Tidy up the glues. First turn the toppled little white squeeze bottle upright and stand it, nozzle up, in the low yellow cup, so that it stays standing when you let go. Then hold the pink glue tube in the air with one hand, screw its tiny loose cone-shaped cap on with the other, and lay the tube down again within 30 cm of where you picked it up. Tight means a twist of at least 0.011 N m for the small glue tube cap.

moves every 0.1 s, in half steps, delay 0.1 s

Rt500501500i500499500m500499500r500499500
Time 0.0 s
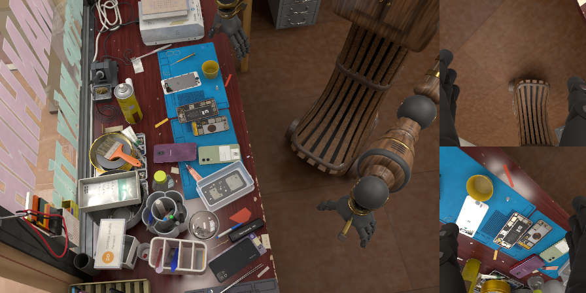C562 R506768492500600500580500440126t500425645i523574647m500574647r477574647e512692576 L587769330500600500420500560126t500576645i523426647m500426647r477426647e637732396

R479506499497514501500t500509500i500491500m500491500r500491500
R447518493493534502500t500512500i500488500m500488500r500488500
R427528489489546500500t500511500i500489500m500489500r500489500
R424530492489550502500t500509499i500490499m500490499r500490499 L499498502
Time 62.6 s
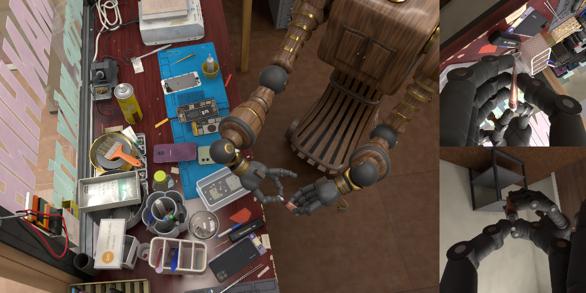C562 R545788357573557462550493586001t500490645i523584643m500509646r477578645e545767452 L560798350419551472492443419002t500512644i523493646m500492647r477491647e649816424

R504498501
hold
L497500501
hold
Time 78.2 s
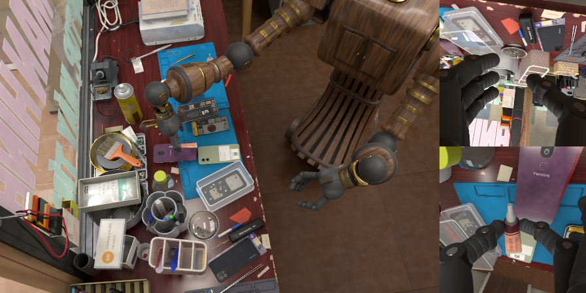C562 R461802411518596477482526595013t500483644i523579645m500514646r477577645e517765477 L561780354426567493514506401031t500525645i523476646m500476647r477476647e640801407

R465536587537524497500
R476536581535520498500
R482528570529516498500
R489520551520512499500
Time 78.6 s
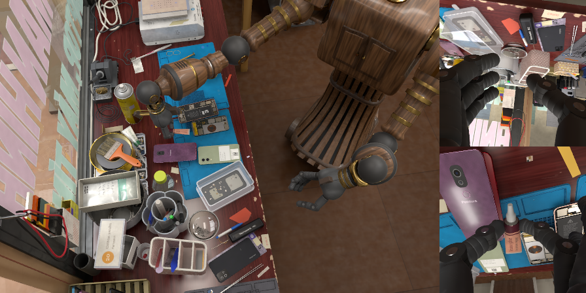C562 R454810430519598501499500600013t500483644i523579645m500514646r477577645e514760479 L560780355426567494514506401031t500525645i523476646m500476647r477476647e640801407

R494514528513508501500
R498508512 L501500498
R499500502502500501500
hold
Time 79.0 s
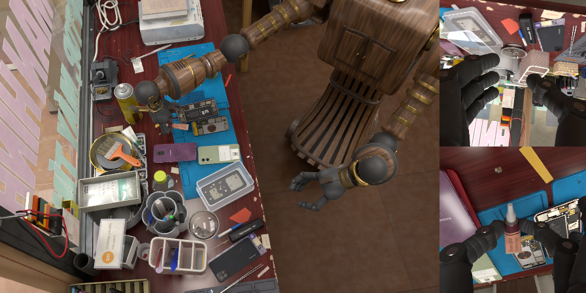C562 R453813436519598507504491600013t500483644i523579645m500514646r477577645e513760480 L561780354426567493514506401031t500525645i523476646m500476647r477476647e640801407

hold
hold
hold
R500516504
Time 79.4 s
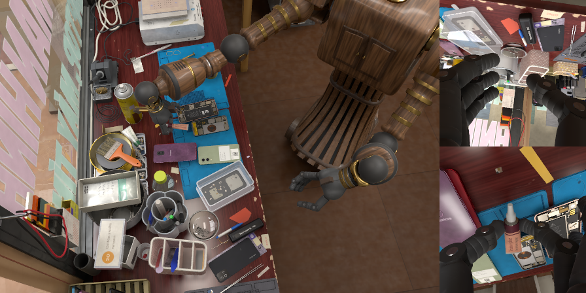C562 R453812436519598508504491600013t500483644i523579645m500514646r477577645e513759480 L561780354426567493514506401031t500525645i523476646m500476647r477476647e640801407

R502532505
R501534503
R501528498
R502522501
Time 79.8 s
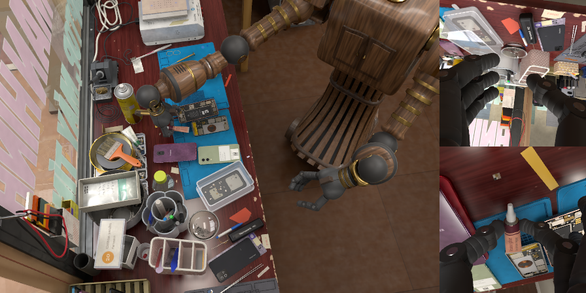C562 R453819436519598508504491600013t500483644i523579645m500514646r477577645e513761480 L560780354426567493514506401031t500525645i523476646m500476647r477476647e640801407

R502516501 L500498500
R502508501
R500504500t500506498i500499500m500492497 L499498502
R497504501t500502499m500497499
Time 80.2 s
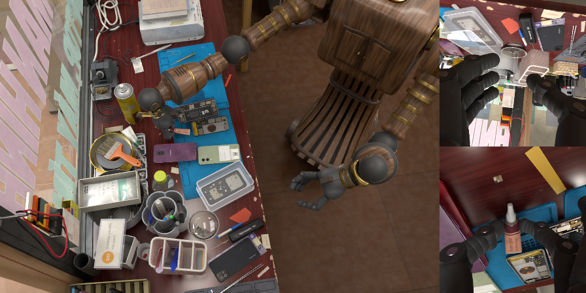C562 R454822436519598508504491600013t500483644i523579645m500514646r477577645e513761480 L561780354426567493514506401031t500525645i523476646m500476647r477476647e640801407

Rt500499500i500501500m500501500 L500500500
Rt500497500i500501500m500502500
R501500503t500496500m500503500
Rm500503500
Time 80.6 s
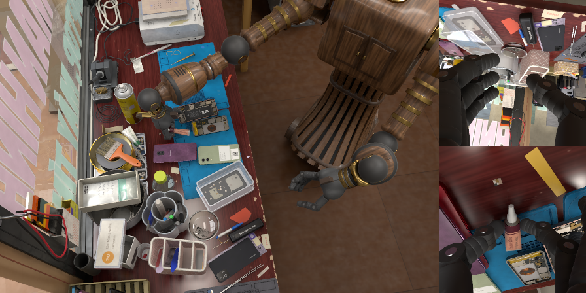C562 R453822436519598508504491600017t500481644i523579645m500516646r477577645e513761480 L561780354426567493514506401031t500525645i523476646m500476647r477476647e640801407

Rt500497500
Rt500497501
R501500498
Rt500497501
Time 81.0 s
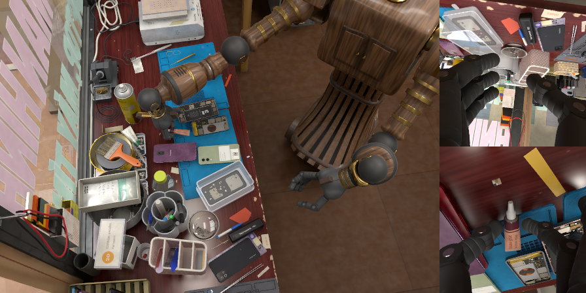C562 R453822436519598508504491600022t500479644i523579645m500518646r477577645e513762480 L561780354426567493514506401031t500525645i523476646m500476647r477476647e639801407

Rt500497500
hold
R501500498 L501500498
R501500496
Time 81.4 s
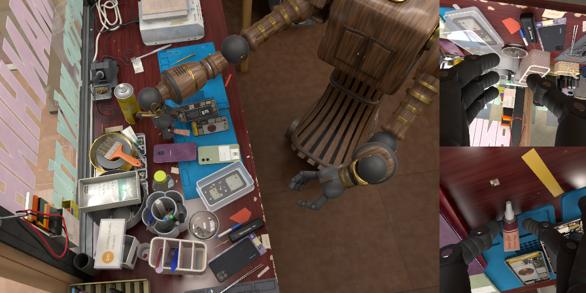C562 R453822437519598507505492600024t500477644i523579645m500519646r477577645e513761480 L560780355426567493514506401031t500525645i523476646m500476647r477476647e639801407

hold
R500496500
R500480500499500504500t500499501
R501462498495500509500t500501501i500508496m500501500r500508496
